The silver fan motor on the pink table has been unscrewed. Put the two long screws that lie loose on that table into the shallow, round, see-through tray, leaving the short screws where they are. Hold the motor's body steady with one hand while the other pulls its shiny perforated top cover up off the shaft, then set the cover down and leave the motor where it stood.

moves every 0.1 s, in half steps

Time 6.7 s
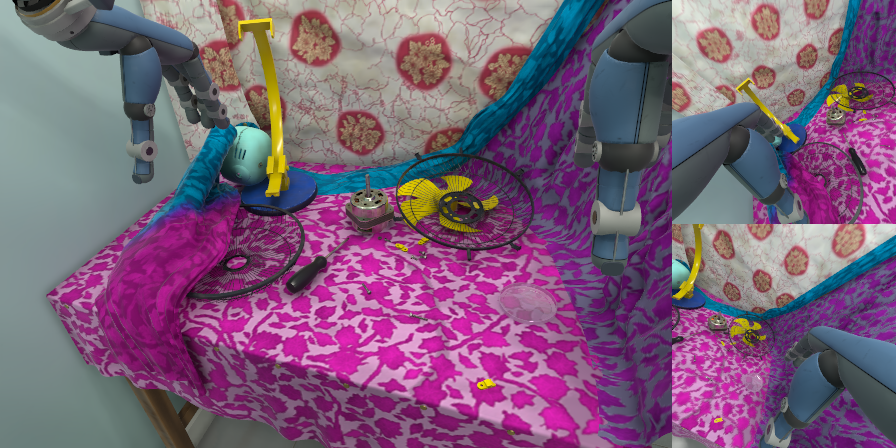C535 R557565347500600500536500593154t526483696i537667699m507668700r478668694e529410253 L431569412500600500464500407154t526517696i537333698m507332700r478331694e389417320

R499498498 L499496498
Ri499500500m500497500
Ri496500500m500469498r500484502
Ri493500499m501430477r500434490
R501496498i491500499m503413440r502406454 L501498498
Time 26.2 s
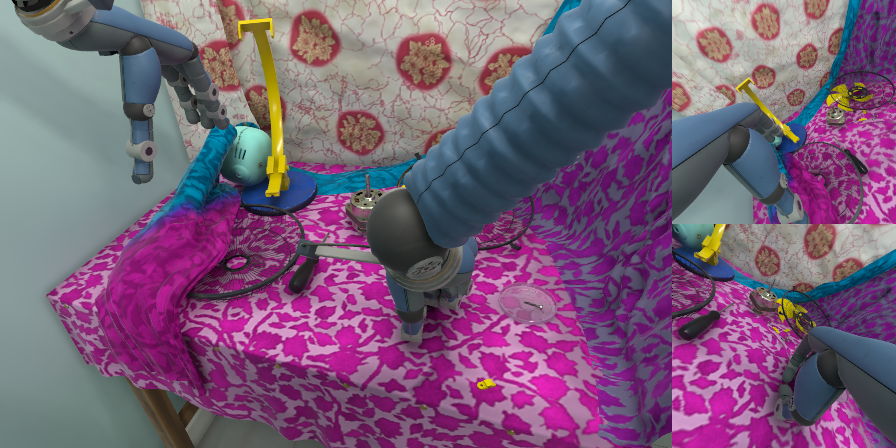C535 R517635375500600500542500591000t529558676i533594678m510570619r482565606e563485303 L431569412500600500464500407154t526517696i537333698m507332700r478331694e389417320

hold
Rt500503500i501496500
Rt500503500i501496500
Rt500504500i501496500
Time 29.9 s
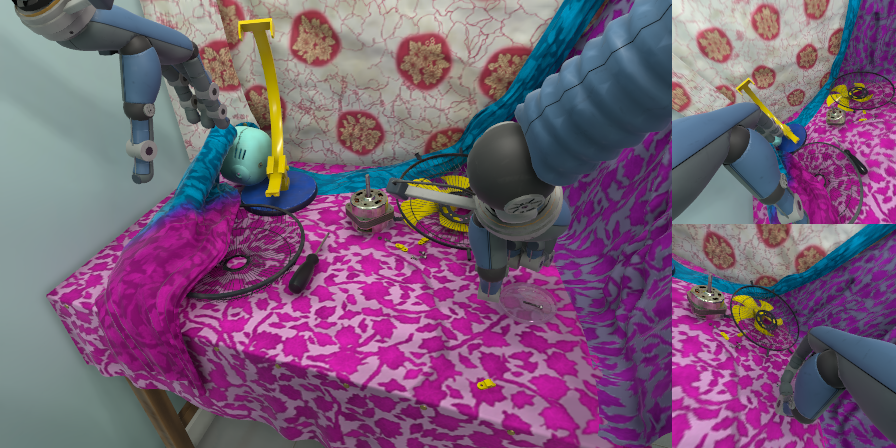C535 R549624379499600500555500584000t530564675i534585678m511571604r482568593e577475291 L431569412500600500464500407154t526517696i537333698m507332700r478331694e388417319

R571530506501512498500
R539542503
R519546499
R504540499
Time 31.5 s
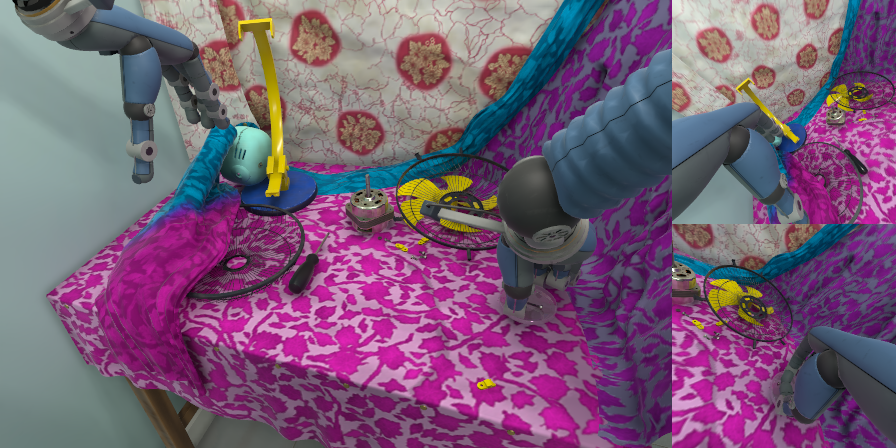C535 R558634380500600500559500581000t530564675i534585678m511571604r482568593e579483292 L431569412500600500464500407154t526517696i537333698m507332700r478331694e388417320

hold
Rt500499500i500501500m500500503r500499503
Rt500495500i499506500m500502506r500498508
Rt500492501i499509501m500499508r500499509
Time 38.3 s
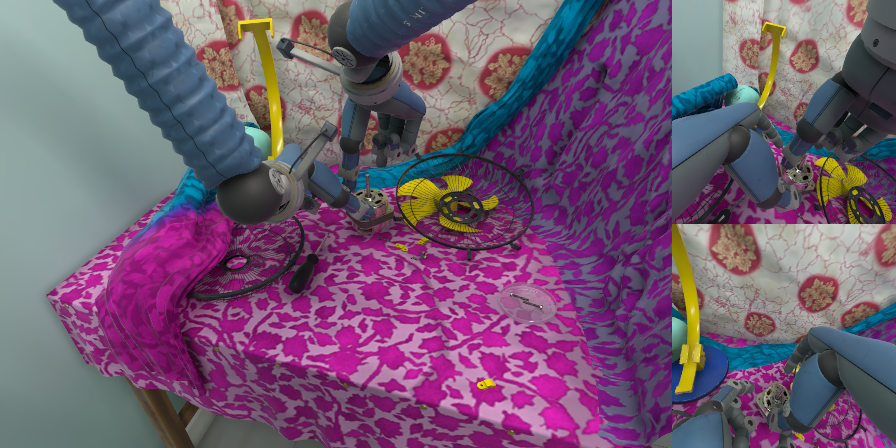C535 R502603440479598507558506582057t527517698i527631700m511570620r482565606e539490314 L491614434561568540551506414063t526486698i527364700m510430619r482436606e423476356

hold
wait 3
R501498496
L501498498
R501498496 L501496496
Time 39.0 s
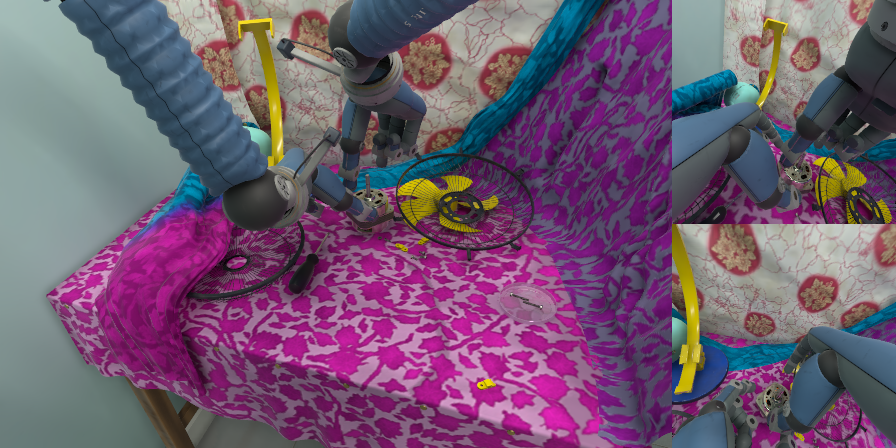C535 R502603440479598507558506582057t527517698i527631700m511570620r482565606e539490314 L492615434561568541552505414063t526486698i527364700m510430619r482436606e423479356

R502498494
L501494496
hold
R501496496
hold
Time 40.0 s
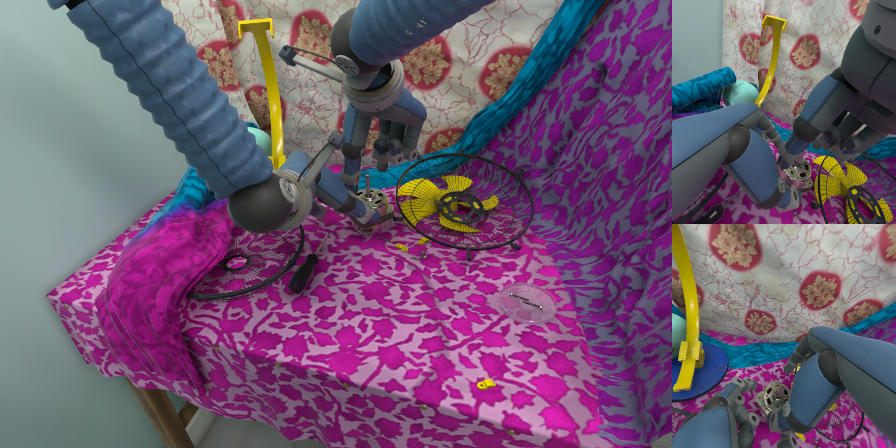C535 R502607440479598507557506582057t527517698i527631700m511570620r482565606e539493315 L494618435561568541552505415063t526486698i527364700m510430619r482436606e425482357

R500552500 L519548514
R501542498502498501500 L516540511
R499534496 L513530506
R499528496 L512524503
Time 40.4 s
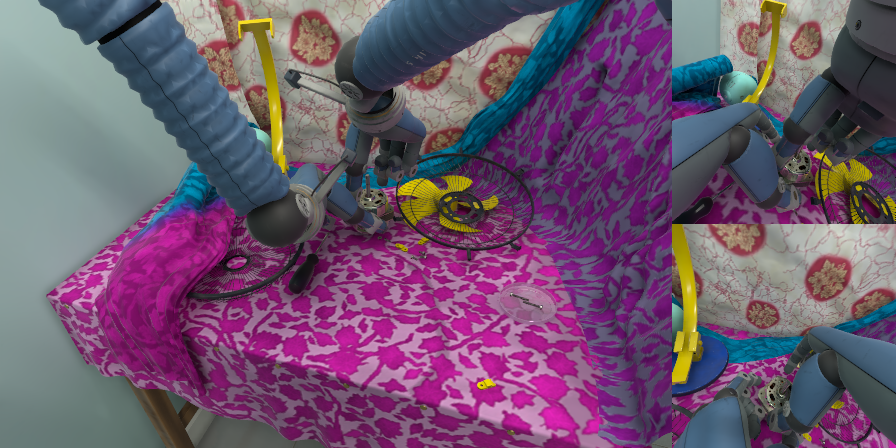C535 R502615441479598506556507583057t527517698i527631700m511570620r482565606e538498316 L496625438561568542553505415063t526486698i527364700m510430619r482436606e427490357

R499526496 L508514502
R499524496
R499518496
hold
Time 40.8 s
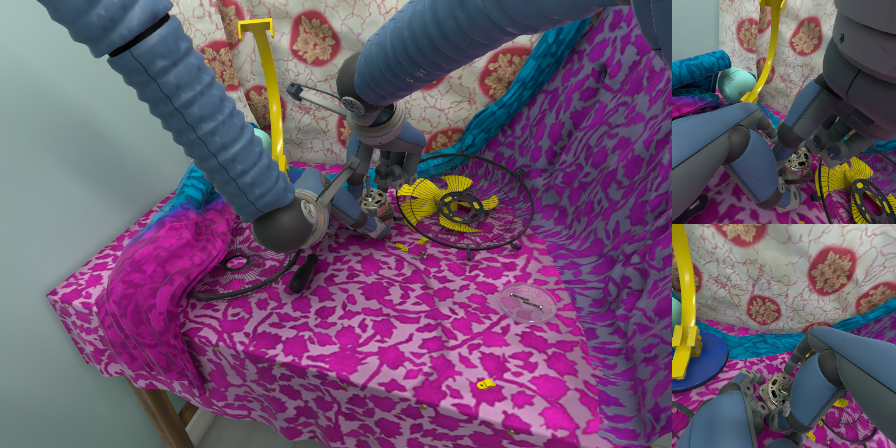C535 R502620441479598506556507583057t527517698i527631700m511570620r482565606e538501316 L497628438561568542553505415063t526486698i527364700m510430619r482436606e428492358

hold
R501496496
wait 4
R499494496 L499494498
hold
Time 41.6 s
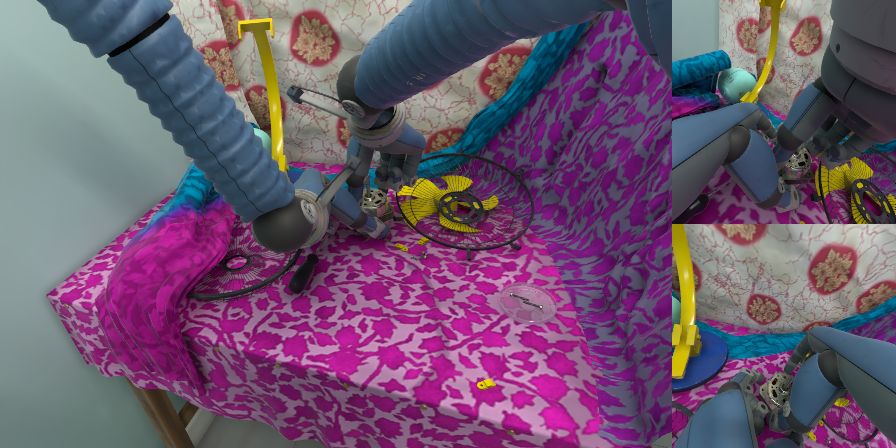C535 R502620441479598507556506583057t527517698i527631700m511570620r482565606e538501316 L497627438560568542553505415063t526486698i527364700m510430619r482436606e428492357

hold
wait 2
Rt500512500i500492500 Lt500489500i500508500
Rt500515500i500488500 Lt500486500i500511500
Rt500514500i500488500 Lt500487500i500511500
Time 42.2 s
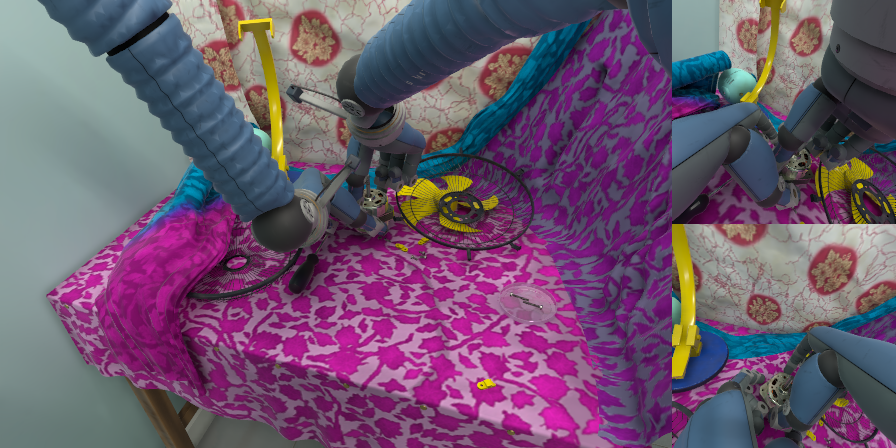C535 R502620441479598507556506583048t527524698i527626700m511570620r482565606e538501316 L497627438560568542553505415052t526478698i527371700m510430619r482436606e428492358

Rt500506499i501494499m500500499r500500499 Lt500502500i500512500
Rt501522497i503480497m500500496r500500496 Lt500499499i500503499
Rt502538491i504466492m500499495r500500495 Lt501482497i502517497m500500497r500499497
Rt504544490i505462491m500499495r500500495 Lt503463493i504530494m501501495r500500495
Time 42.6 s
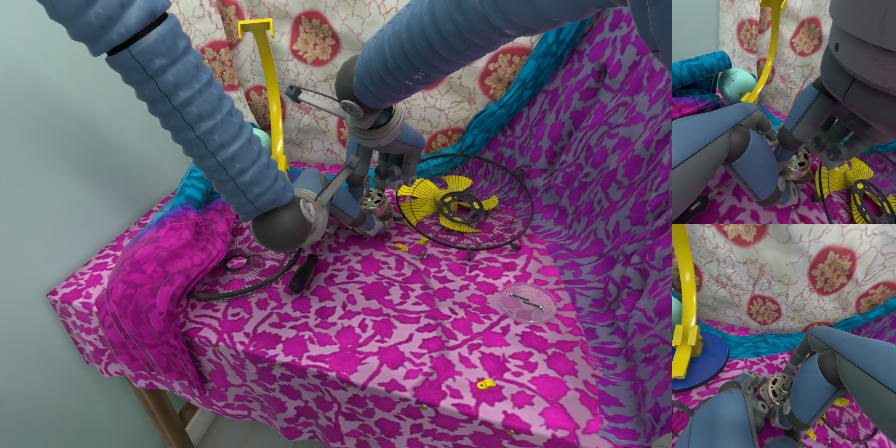C535 R502620440479598507556506583043t527526698i527620699m511570616r482565603e537501316 L497627438561568542553505415046t526476698i527378699m510430619r482436606e428492358

Rt504548488i505459489m500500495r500500495 Lt503456490i505539491
Ri506458489m500500495r500500495 Lm500500495r500500495
Rm500500495r500501496 Lt504454489i506543489m500500495r500500495
R505498497m500500495r500501496 Lm500500495
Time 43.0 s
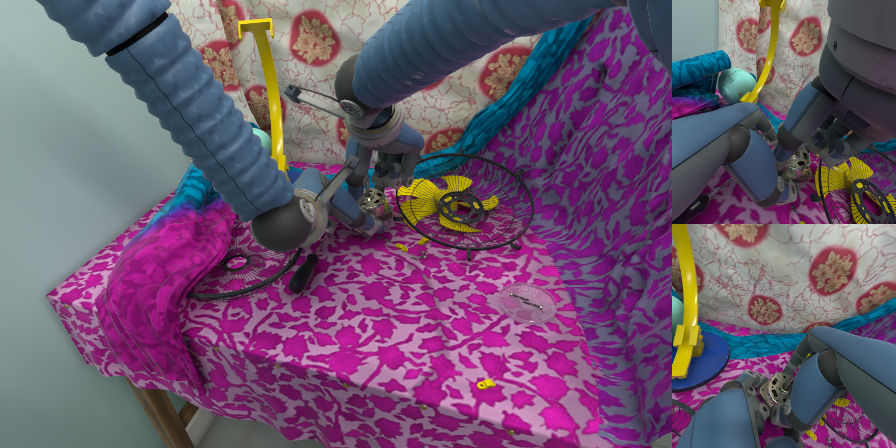C535 R502620440479598507555506583042t526527698i527620699m511570611r482565598e537501316 L497627438561568542553505415043t526473698i526378699m511431613r482435600e428492358

Rm500500495r500501496 Lm500500495r500499496
Rm500500495r500501496 Lm500500495r500499496
Rm500501496r500501496
Lm500500495r500499496
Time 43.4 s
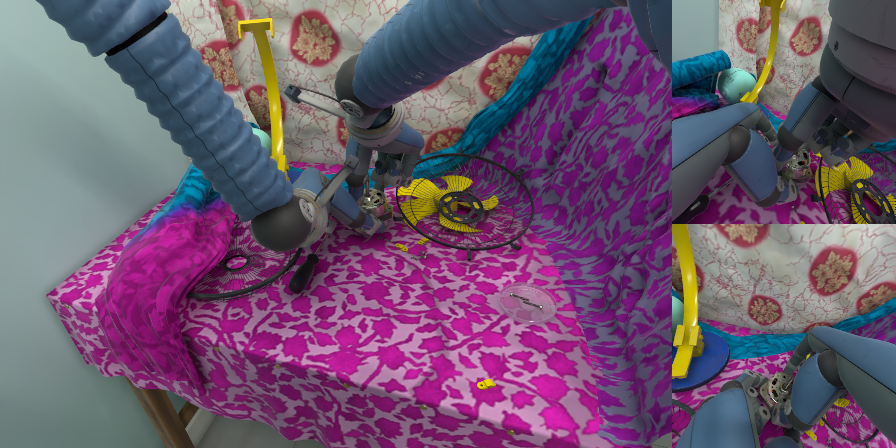C535 R502619441479598507555506583042t526527698i527620699m511570604r482567592e537501316 L497627438561568542553505415043t526473698i526378699m511431606r482434594e428492358

R505496497m500502498r499502498
R505490497 Lm500498497r500498498
R505484497 Lm500498498r500498498
R505478497
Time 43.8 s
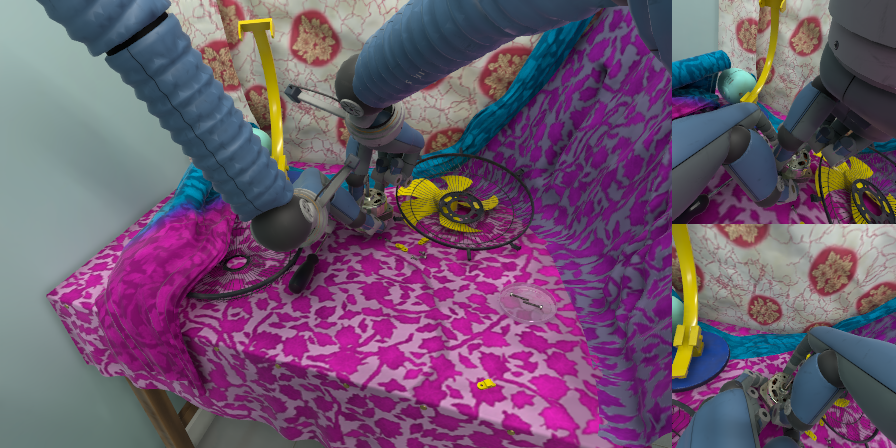C535 R502619441479598507555506583043t526528698i527621699m511572602r481569590e538501316 L497627438561568542553505415044t526473698i526378699m511429602r481432591e428492358

R505472497
R505466497
R502456499
R503452497 L499496498
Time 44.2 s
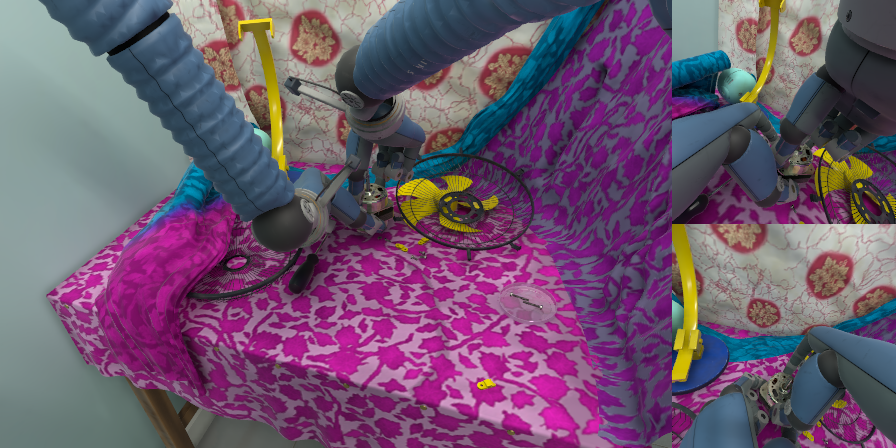C535 R502616441479598507556506583043t526528698i527621699m511572602r481569590e538498316 L498627438561568542553505415044t527474698i526378699m511429601r481432590e428492358

R503448497
R502438499
R503432497t506546488m500500499
R503430497
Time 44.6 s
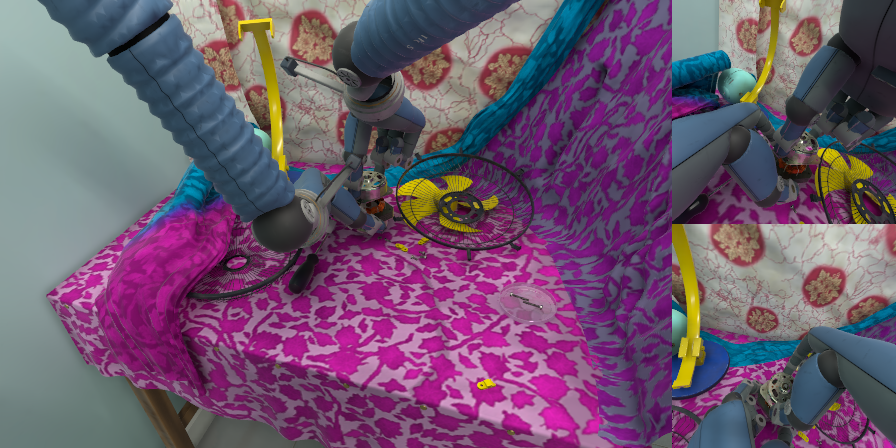C535 R502608441479598507556506583043t526528698i527621699m511572602r481569590e539493315 L498627438561568542553505415044t527474698i526378699m511429601r481432590e428492358

R503434497
R503440497
R499456498
R499470498
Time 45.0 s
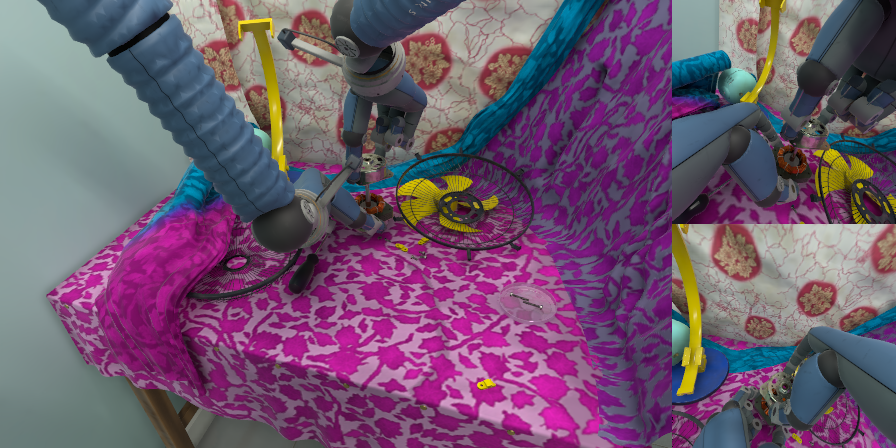C535 R502599441479598507556506583043t528528698i527621699m511572601r481569590e541488313 L497627438560568542553505415044t526473698i526378699m511429601r481432590e428492358

hold
hold
hold
R509494484 Lt502465493i505533494m500499500
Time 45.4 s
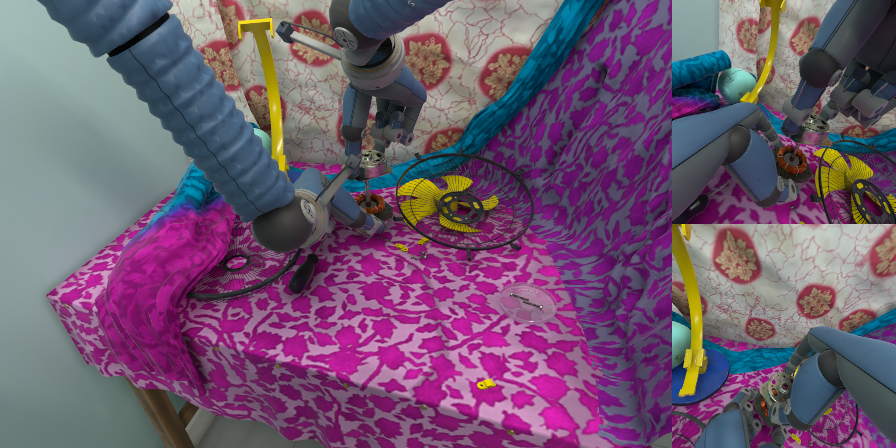C535 R502598441479598507556506583043t528528698i527621699m511572601r481569590e541488313 L497627438560568542553505415044t526474698i526378699m511429601r481432590e428492358

R519494470 Lt500488499i501511499m500499500
R535494445 Lt500501500i500499500m500501500
R547496424 Lt500502500i500498500m500501500
R554502399 Lt500503500i500497500
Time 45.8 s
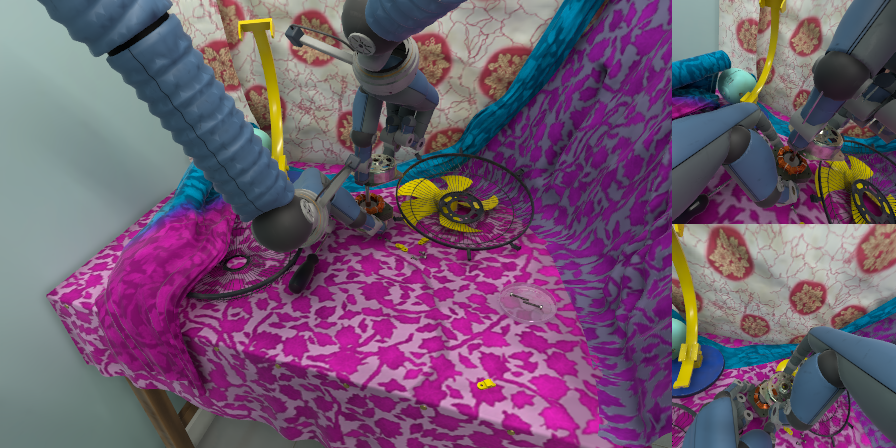C535 R507598433479598508556505583043t528528698i527621699m511572601r481569590e546482310 L497627438561568542553505415048t526476698i526375699m511429601r481432590e428492358

R557512381 Lt500503500i500497500
R550524371t503545488 Lt500512499i500488500m500501508r500502507
R543536365 L499494498t500512499i500485500m500501509r500504510
R535544364 L493484494t500509500i500490500m500499511r500503513
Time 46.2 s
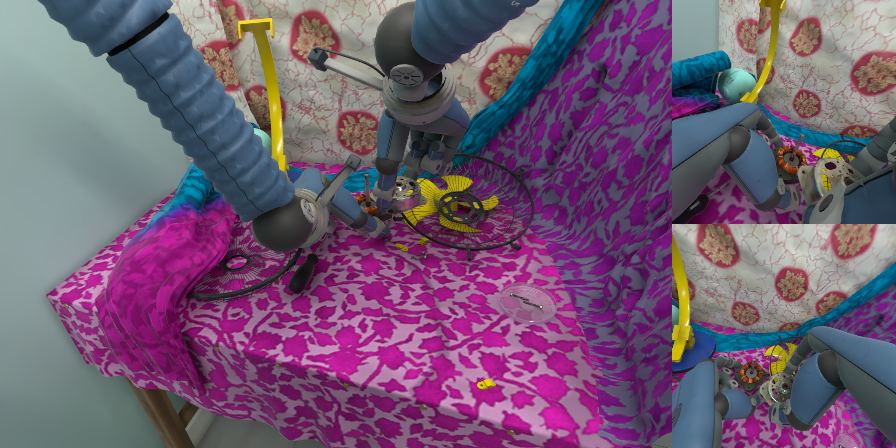C535 R515601414479597509556504583042t528528698i527621699m511572601r481569590e558473302 L497627438561568542553505415065t526487697i526362699m511430609r482435598e428492358

R533548364 L486470490t500502500i500498500m500500510r500501509
R530554369 L480450484m500500509r500500506
R527562379 L475436480t501499500r500500503
R523572398 L473426480r500500502
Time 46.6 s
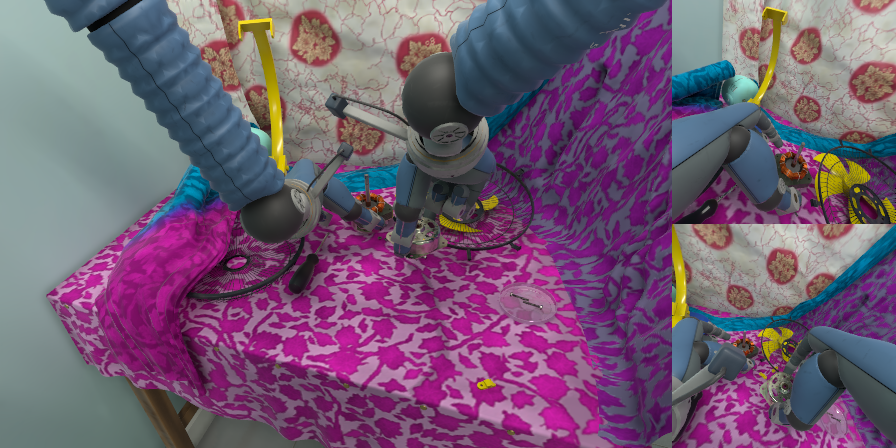C535 R520610395479597509556504583042t528528698i527621699m511572601r481569590e569472295 L495620436560568542553505415066t526488697i526363699m511430619r482435606e426486357

R520582418 L471422479
R515584442e524566509 L469412478500500500500
R510580459 L467404478
R505562474 L465396477
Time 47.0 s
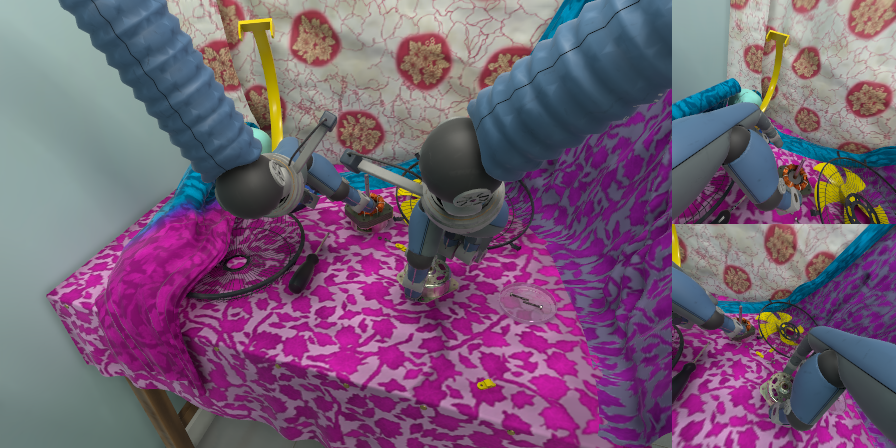C535 R522623386479598507556506583042t528528698i527621699m511572601r481569590e574479294 L490607433560568543553506416066t527488697i526363699m511430619r481435606e422473355

R503546484 L467398476e472414473
R501532490498500499500 L471412479
R499524496 L478432483
L486456490
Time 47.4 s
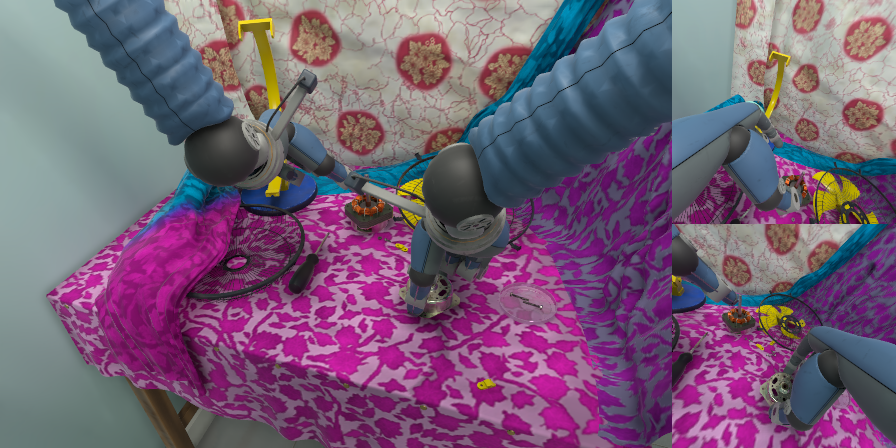C535 R523629384479598506556507583042t528528698i527621699m511572601r481569590e575484295 L486594430560568542553506416066t527488697i526363699m511430619r481435606e417460351

R499508498
hold
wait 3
R499502498500500500500t502535493i505467493
Rt500512499i501489499
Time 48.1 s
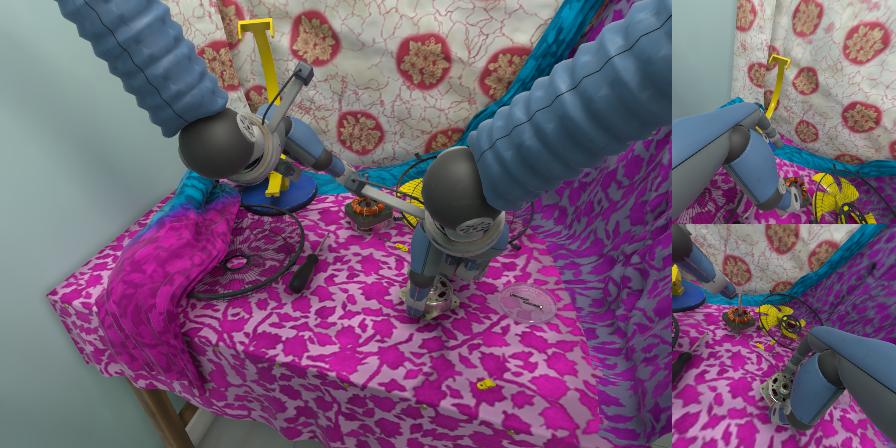C535 R523629384479598507556506583043t528528698i527621699m511572601r481569590e575485296 L485592429560568542553505415066t527488697i526363699m511430619r481435606e416457350

Rt500499500i500501500
Rt500498500i500502500
Rt500498500i500503500
Rt500497499i500504500
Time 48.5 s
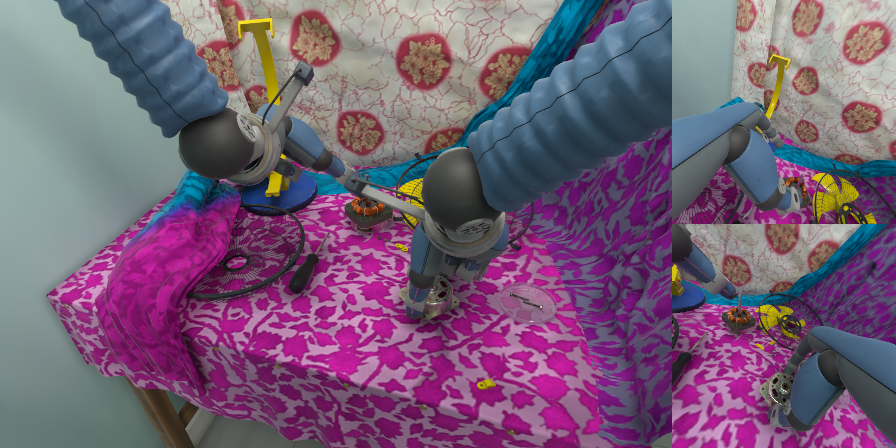C535 R523629384479598507556506583047t528525698i527623699m511572601r481569590e575485296 L485592429560568542553505415066t527488697i526363699m511430619r481435606e416457350

Rt500488499i500514500m500498508r501498507
Rt499489499i500517500m500499509r501498508
Rt499494500i500518500m500501511r500498508
Rt499500501i500513500m500500510r500499509
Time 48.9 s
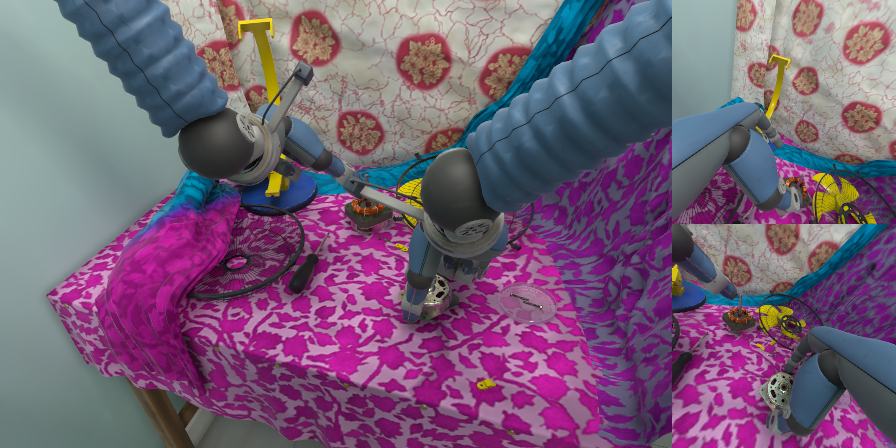C535 R523629384479598507556506583064t527514697i527636699m511571610r482566598e575485296 L485592429560568542553505415066t527488697i526363699m511430619r481435606e416457350

R499500498t500502501m500499508r500498508
R499486496m500499506
R499468496t500501500i500502500r500499503
R499440496t500501500i500498500
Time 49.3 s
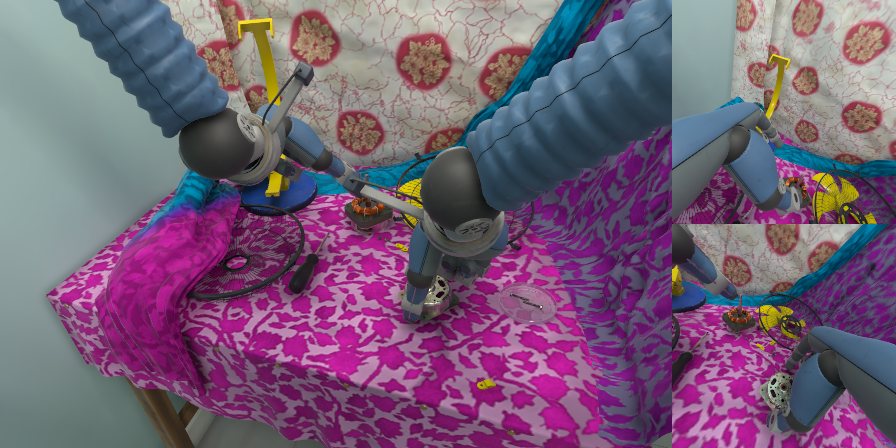C535 R523628384479598507556506583065t527516698i527644699m511570619r482564606e575484295 L485592429560568542553505415066t527488697i526363699m511430619r481435606e416457350

R497416495i500491500m500500501e499444481
R494400486i500490500
R489392474i500492500
R484388462
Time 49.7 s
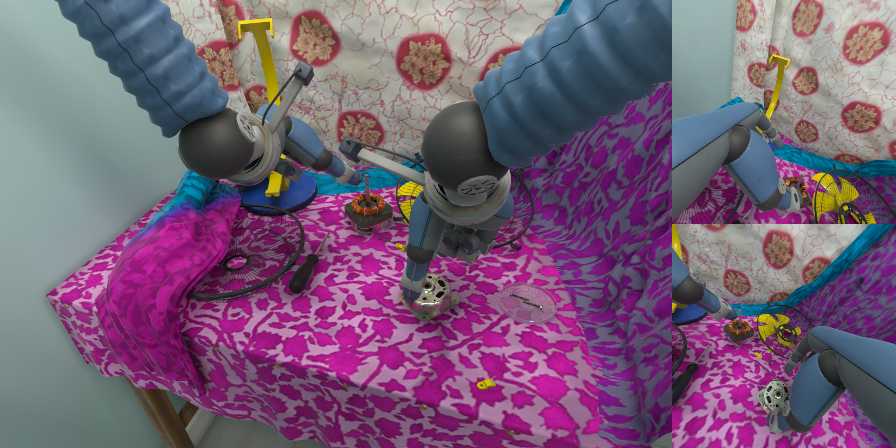C535 R522614383479597508556506583060t527517698i527634699m511570620r482564606e576474291 L485592429560568542553505415066t527488697i526363699m511430619r481435606e416457350

R480392453
R482408453
R484430462e498452472
R490458476 L498498499
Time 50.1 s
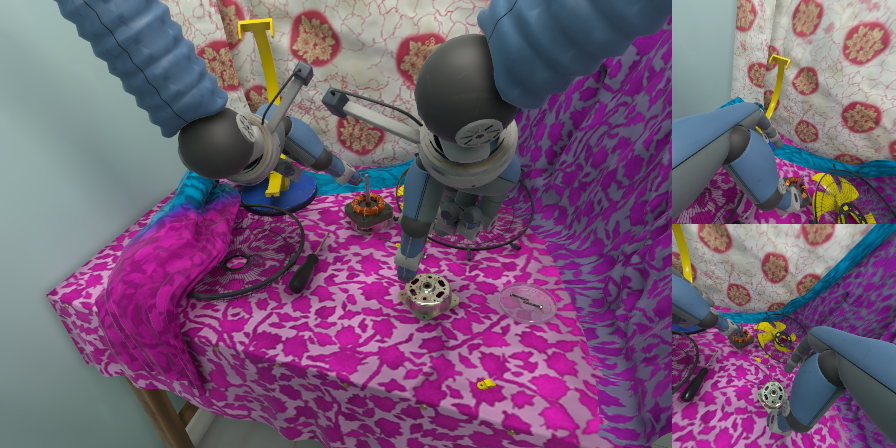C535 R520599376479597508556505583059t527517698i527633699m511570620r482564606e576461284 L485592429560568542553505415066t527488697i526363699m511430619r481435606e416457350

hold
L498498499
hold
hold
